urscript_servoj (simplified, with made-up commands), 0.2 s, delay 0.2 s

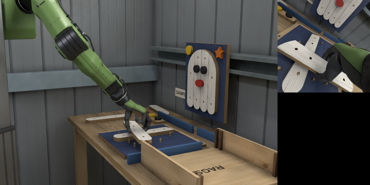R joints -41 54 102 -41 82, 279 -480 73, 0 -2 -100, 78 -63 2, 49, tips 15 14 124, 24 78 125, 6 78 125, -10 42 56. Torso joints 917. Base. Camera -811 -1253 486, 80 56 -19, 57 -82 0
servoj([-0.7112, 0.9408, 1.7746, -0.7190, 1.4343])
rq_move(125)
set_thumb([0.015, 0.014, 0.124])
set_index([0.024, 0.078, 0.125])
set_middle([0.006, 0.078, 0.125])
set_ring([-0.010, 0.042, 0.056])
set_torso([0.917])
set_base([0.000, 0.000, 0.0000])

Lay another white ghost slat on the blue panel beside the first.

servoj([-0.5701, 0.8386, 1.7753, -0.9898, 1.5334])
rq_move(164)
set_thumb([0.017, 0.023, 0.123])
set_index([0.023, 0.073, 0.125])
set_middle([0.006, 0.074, 0.124])
set_ring([-0.010, 0.043, 0.055])
set_base([0.000, 0.000, -0.0001])
